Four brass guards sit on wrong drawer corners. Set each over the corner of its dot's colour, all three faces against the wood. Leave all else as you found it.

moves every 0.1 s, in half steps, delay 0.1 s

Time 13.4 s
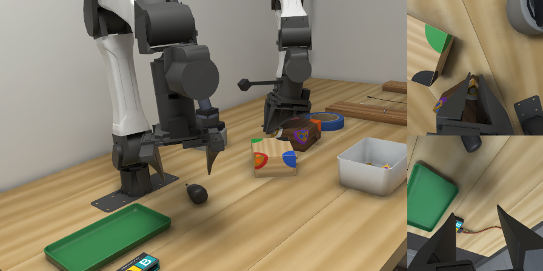C519 R489575416507599493599494509075 L538590511483599497477499597017

L513492513500504503500
L508496514
hold
hold
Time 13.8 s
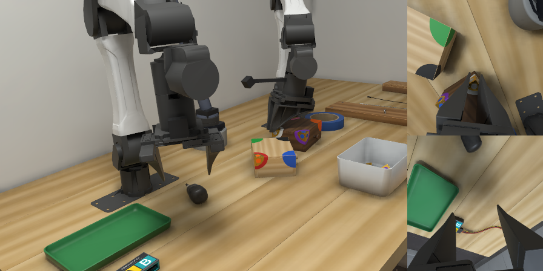C519 R489575416507599493599494509075 L539589511483598496477500597017

hold
L498486504498500501539
L495472496496500501500
L496456498493508498500
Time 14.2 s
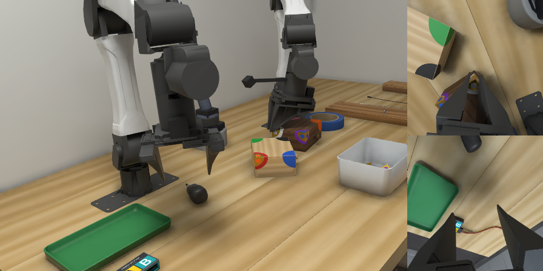C519 R489575416507599493599494509075 L539589511482598496478500597019

L498440504491522495500
L513434517487548490500
L529440541488576484500
L548462574491610479500
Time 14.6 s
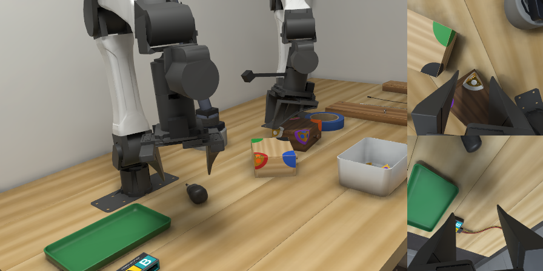C519 R489575416507599493599494509075 L539585511483598494481503598056

L562484606496638475500
L571494622498660474500
L575496626498674474500
L575500624499680476500
